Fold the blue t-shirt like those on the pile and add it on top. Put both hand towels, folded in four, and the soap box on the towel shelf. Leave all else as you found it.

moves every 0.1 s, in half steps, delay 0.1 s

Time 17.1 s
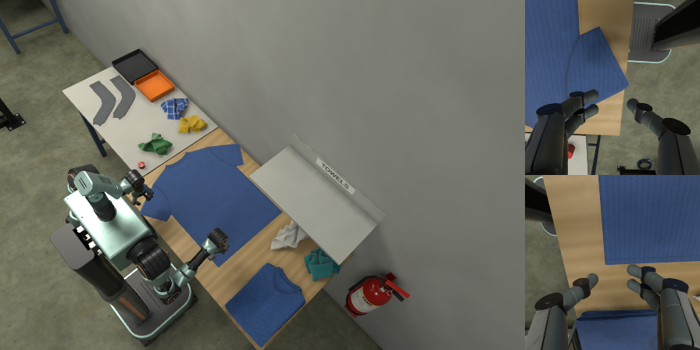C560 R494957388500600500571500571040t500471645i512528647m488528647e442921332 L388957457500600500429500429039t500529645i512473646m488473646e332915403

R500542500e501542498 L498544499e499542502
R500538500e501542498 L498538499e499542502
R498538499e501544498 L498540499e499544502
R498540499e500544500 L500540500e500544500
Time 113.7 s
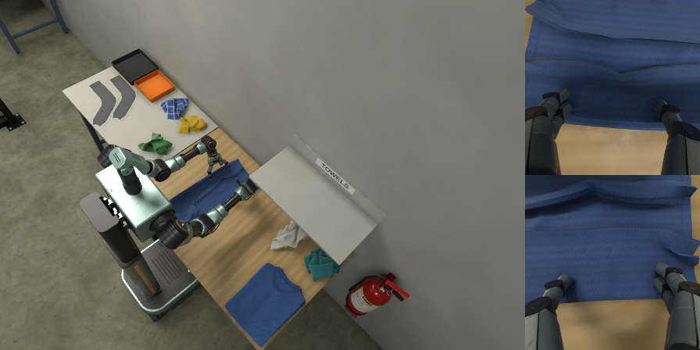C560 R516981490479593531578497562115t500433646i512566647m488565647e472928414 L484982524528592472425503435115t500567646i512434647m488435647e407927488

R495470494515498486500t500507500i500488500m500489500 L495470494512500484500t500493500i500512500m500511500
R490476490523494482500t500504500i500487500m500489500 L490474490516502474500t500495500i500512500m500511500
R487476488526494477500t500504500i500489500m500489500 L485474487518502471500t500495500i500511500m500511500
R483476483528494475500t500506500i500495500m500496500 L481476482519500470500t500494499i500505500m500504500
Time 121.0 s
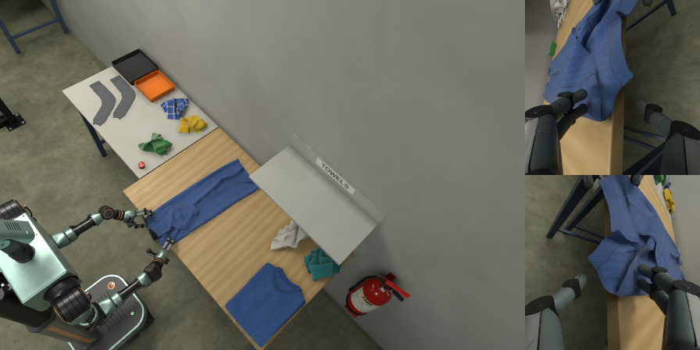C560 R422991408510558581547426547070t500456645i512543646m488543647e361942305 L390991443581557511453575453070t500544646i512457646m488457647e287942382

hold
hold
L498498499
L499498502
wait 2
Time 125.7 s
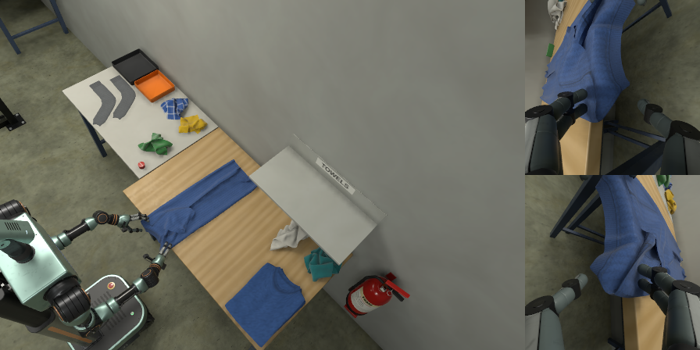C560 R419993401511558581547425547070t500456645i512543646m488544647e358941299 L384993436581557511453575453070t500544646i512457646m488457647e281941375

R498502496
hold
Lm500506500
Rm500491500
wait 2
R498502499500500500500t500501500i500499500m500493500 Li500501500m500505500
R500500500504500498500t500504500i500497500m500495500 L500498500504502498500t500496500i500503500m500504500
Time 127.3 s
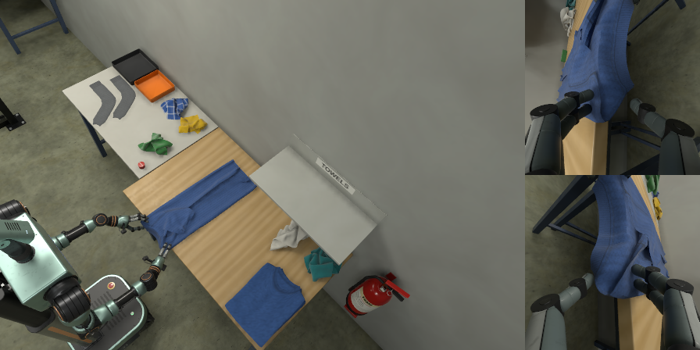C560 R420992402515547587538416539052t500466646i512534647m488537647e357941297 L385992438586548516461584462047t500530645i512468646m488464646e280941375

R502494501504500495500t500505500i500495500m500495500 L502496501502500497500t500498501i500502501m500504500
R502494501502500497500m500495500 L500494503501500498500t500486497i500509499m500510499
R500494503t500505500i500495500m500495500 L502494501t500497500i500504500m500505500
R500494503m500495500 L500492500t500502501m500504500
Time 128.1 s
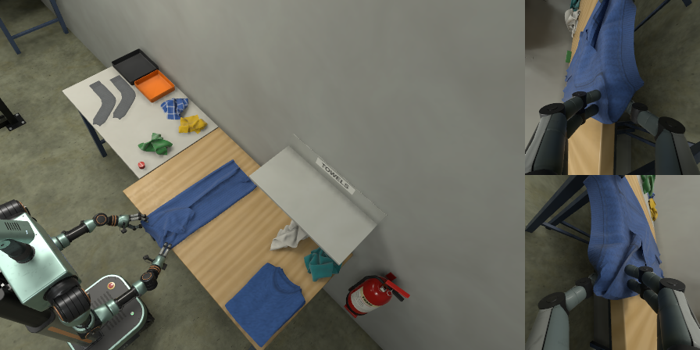C560 R421990403516546587537415537033t500475646i512524647m488528647e358941298 L386990439587546517462585463026t500519644i512478646m488474646e280941375

R500490500493500507500t500505500i500495500m500494500 L498490499491500509500t500504503i500501502m500503501
R500490500491500509500i500496500m500494500 L500490500491500509500i500502501
R498490499490500510500t500505500i500495500m500494500 L500490500490500510500t500497500i500505500m500504500
R498490499490500510500i500496500m500494500 L500488500490500510500t500497500m500505500
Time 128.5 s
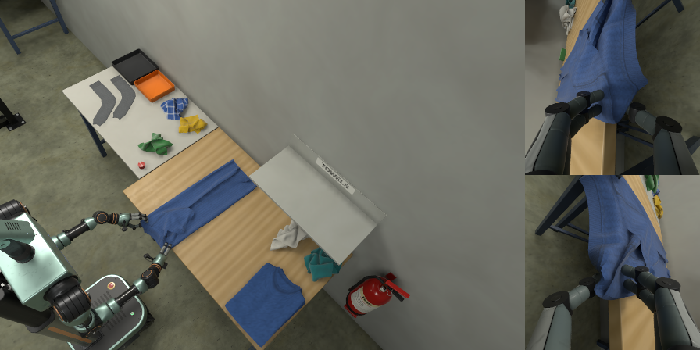C560 R421989403514551585542420542023t500480646i512519647m488522647e359942299 L386989439585551514458580458023t500520645i512481647m488478647e281941376

R498490499489500512500t500505500i500495500m500494500 L500490500490500510500t500495500i500505500m500505500
R500490500489500512500i500496500m500493499 L500490500489500512500m500505500
R500490500490500510500t500507497i500494498m500493497 L500490500490500510500t500495500i500505500m500506500
R500492500494500505500t500519492i500485494m500484494 L500492500495500506500t500495500i500505500m500506500
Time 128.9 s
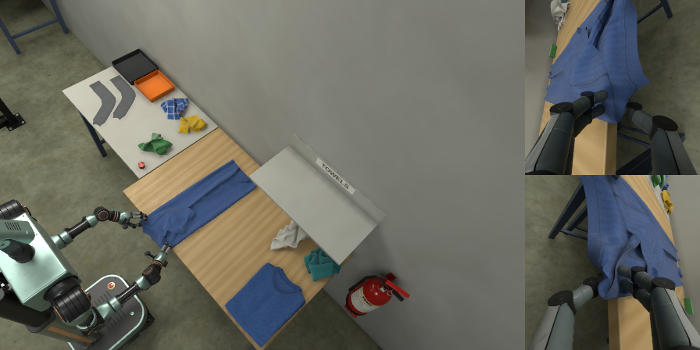C560 R421987403509559580548427548013t500485646i512514647m488517647e360942301 L386987439580559510452573452013t500515646i512486647m488483647e284942377

R500494500t500528484i500477489m500476489 L500494500498500503500t500495500i500505500m500506500
R500496500499500502500t500527483i500478488m500476488 Lt500495500i500505500m500506500
Ri500478489m500476489 L498496499t500495500i500505500m500507499
Lt500494500i500506500m500508499
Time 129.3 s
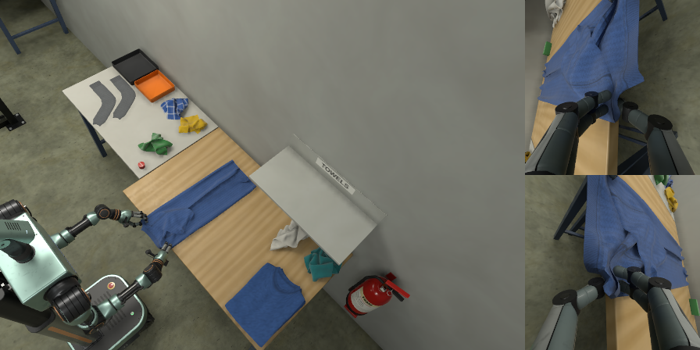C560 R422986404508561579550430550000t500493643i512508645m488512645e361942302 L386986439578562508450570450004t500510646i512491647m488487648e285942378

Rm500477489 Lt500493499i500507499m500509498
Lt500498499i500508499m500504499
Lt500484492i500513494m500515494
Lt500472484i500523488m500525488
Lt500463475i500529482m500532482
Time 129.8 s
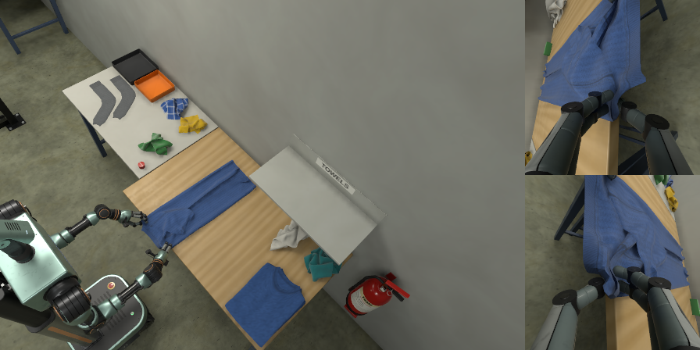C560 R422986404508562578551430550000t500493642i512508645m488511645e361942302 L386986439578562508450571450001t500509647i512494648m488489649e285942378

hold
hold
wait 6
R498488499 L498490499
R500474500 L500476500
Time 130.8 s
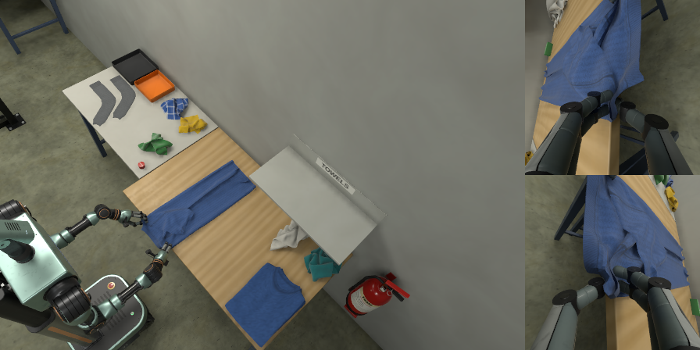C560 R422986404508562578551430550000t500493642i512508645m488511645e361942302 L386985439579561508450571450000t500508646i512493648m488490648e285942378

R502464501500498500500 L502466501498500499500
R503458502503498500500 L503460502m500527484
R503456502 L504456505498502499500t500467477
R505454504 L505452506
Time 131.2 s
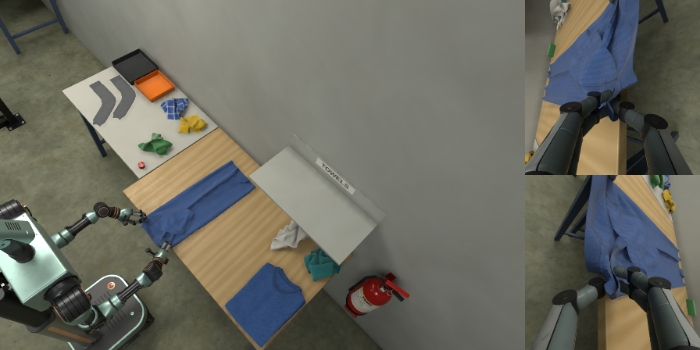C560 R422979404507561579550430550000t500493642i512509645m488511645e362942302 L387980439579561508450571450000t500506646i512493648m488493647e285942378

R507448507 L507448507498500499500
R509444509500498500500 L510444507498500499500
R510442510499498502500 L512442511497500500500
R515442511 L515440513
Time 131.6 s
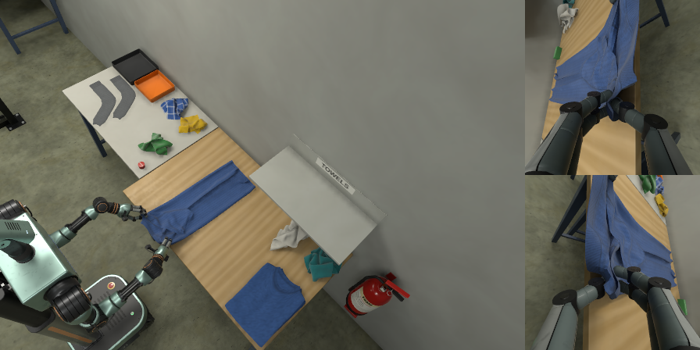C560 R424969406507561579550429550000t500493642i512509645m488510645e363942304 L388969441579561506450570449000t500506646i512493648m488493647e287942380

R515444513498500503500 L517444514497502500500
R517444514 L518446516497502500500
R518448516499500502500 L517450517498502503500
R518456516499500502500 L517454514
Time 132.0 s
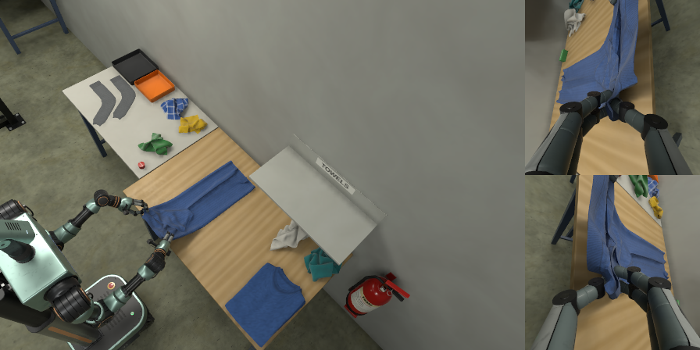C560 R427957409505562578551431551000t500493642i512509645m488510645e369942309 L392957444579562505449569448000t500506646i512493648m488493647e293942386

R517458514499500502500 L516458512497500500500
R515464513499500502500 L515464513
R513468512499500502500 L513470512499500502500
R512472511 L512472511
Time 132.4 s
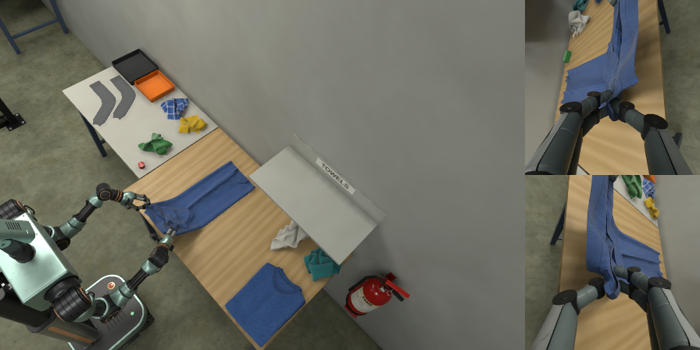C560 R431949412505563577552432552000t500493642i512509645m488510645e375941315 L396949448578563503448567447000t500506646i512493648m488493647e299941392

R506482505 L506482505
hold
R498496499500500500500
hold
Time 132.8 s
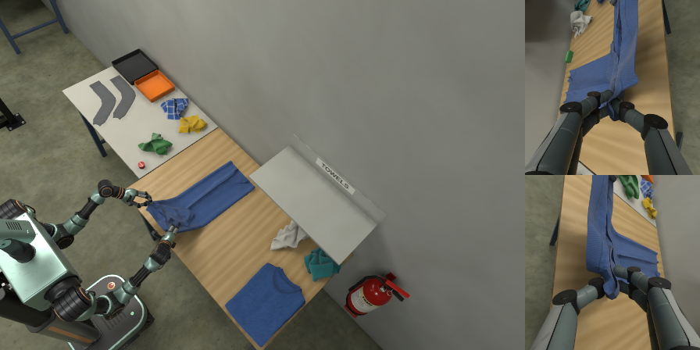C560 R433946414504564577552433553000t500493642i512509645m488510645e378940317 L398946449577563503448567447000t500506646i512493648m488493647e302940394

hold
hold
hold
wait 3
B504500500
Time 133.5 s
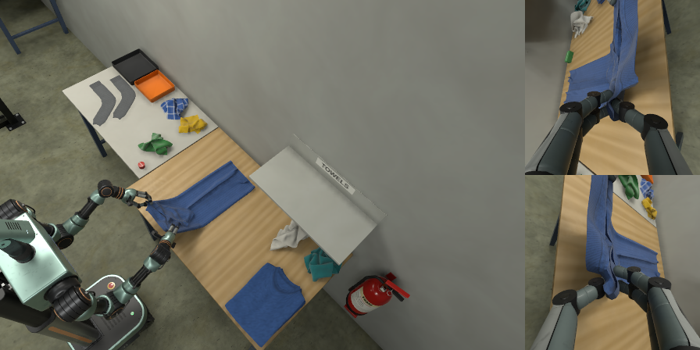C560 R433945414504564577552433553000t500493642i512509645m488510645e378940317 L397946449578563503448567447000t500506645i512493648m488493647e302940394

B511500499
R500500500 B520501499
B529501498
B537501498
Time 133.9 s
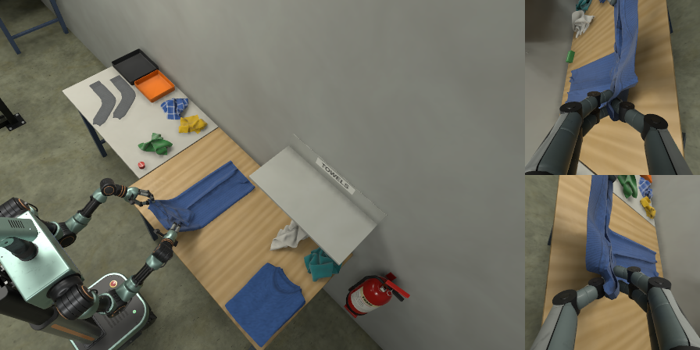C560 R436945417504563577552433552000t500493642i512509645m488510645e381940320 L401945453578563503448567448000t500506645i512493648m488493647e305940397

B545501498
B550502497
B556502496
B561502496
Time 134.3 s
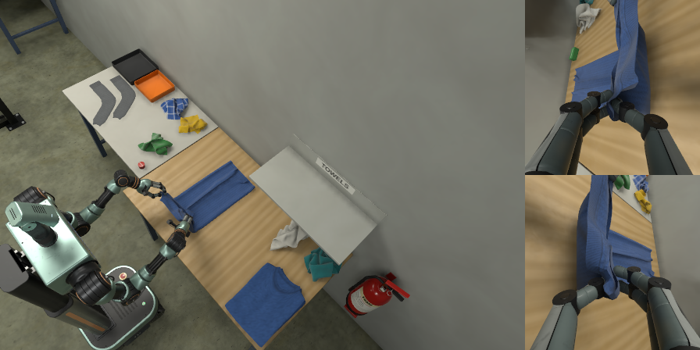C560 R453945433505564577553433552000t500493642i512509645m488510645e398940337 L418945469578563502447567448000t500506645i512493648m488493647e322940415

B563501497
B567501496
B567502496
B568502496
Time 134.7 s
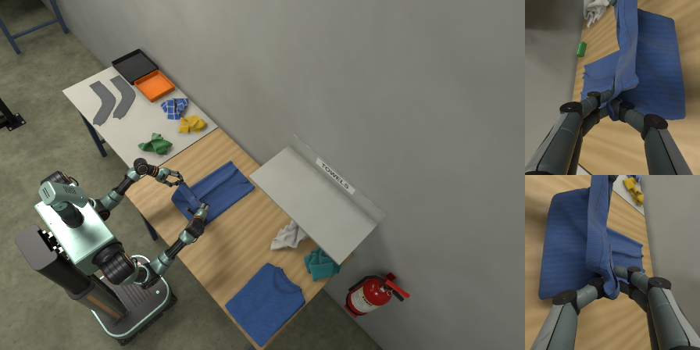C560 R471946449506564577553433552000t500493642i512509645m488510645e412940352 L437946486578563501446567449000t500506645i512493648m488493647e337940430

B569502496
B565502496
B561502497
B558502497
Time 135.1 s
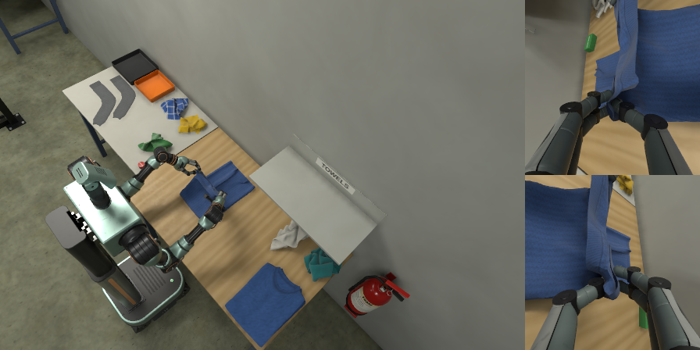C560 R492946468507564577554433551000t500493642i512509645m488510645e432940371 L458946505577563500446567449000t500506645i512493648m488493647e358940450

B554501497
B546501497
B539501498
B532501498
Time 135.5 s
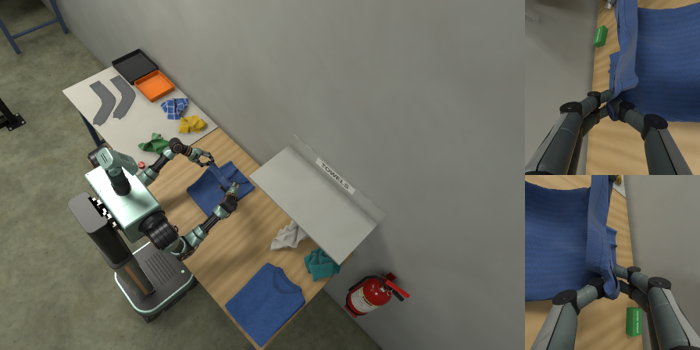C560 R508946482507564577555433551000t500493642i512509645m488510645e448940386 L474946519577563500445567450000t500506645i512493648m488493647e375940466

B524501498
B515501499
B507500500
hold
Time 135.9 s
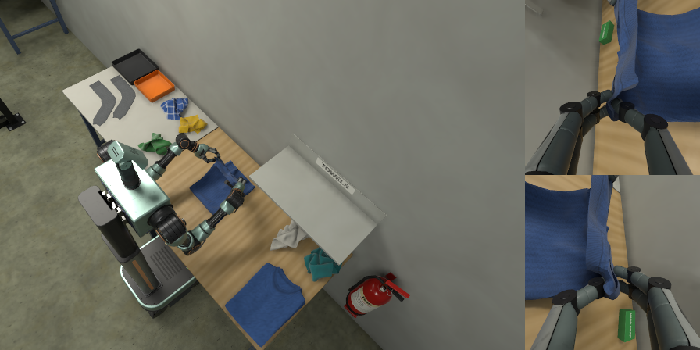C560 R515946488507564577555433550000t500493642i512509645m488510645e456940394 L481946526578563499445567450000t500506645i512493648m488493647e383940474

hold
hold
hold
hold
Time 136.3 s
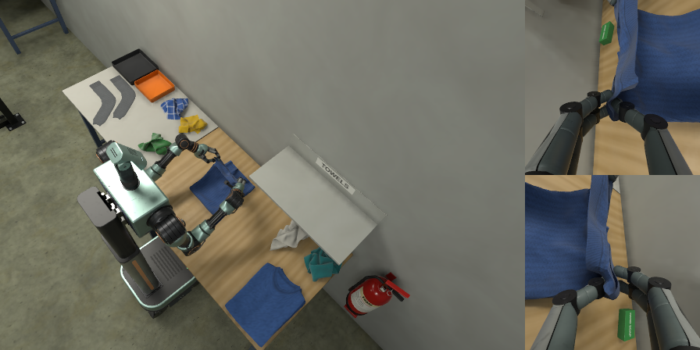C560 R515945488508564577555433550000t500493642i512509645m488510645e456940394 L481945525578563500445567450000t500506645i512493648m488493647e383940474

hold
hold
hold
R503506502496502502500 L503506502498500503500
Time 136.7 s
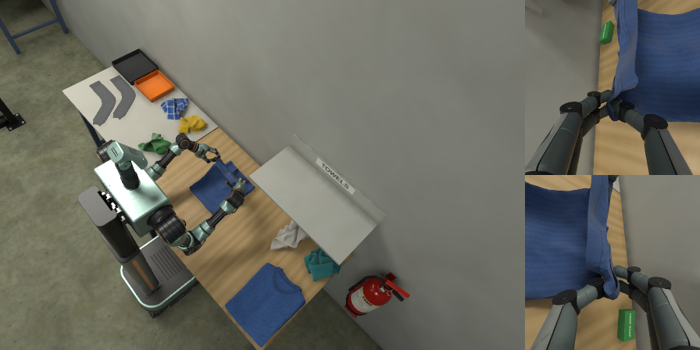C560 R515946488508564577555433550000t500493642i512509645m488510645e456940394 L481946525578563500445567450000t500506645i512493648m488493647e383940474

R510514510492502504500 L511514508496498509500
R515520513490502507500 L515520513495498511500
R517524514489502509500 L517522514493498513500
R515526513487504508500t500525484 L517526514494498515500
